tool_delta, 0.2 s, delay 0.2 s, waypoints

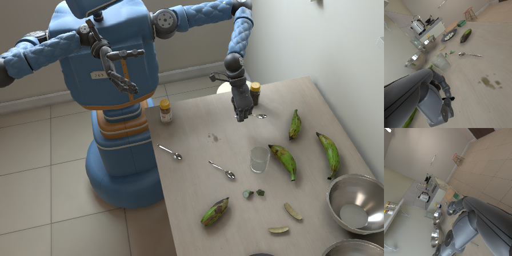R -202 803 937, 98 3 -19, -19 42 -89, 96, tips 17 -13 122, 29 106 124, 6 107 125, -18 107 121. L 139 1169 1059, 0 100 0, -36 0 93, 0, tips 17 -35 107, 24 -51 109, 6 -44 65, -13 -41 58. Camera 1236, -3 76 65, 100 4 0

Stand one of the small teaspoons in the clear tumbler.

R499500500 L507481480501511490501t501497499i500503498m500500500r500500500
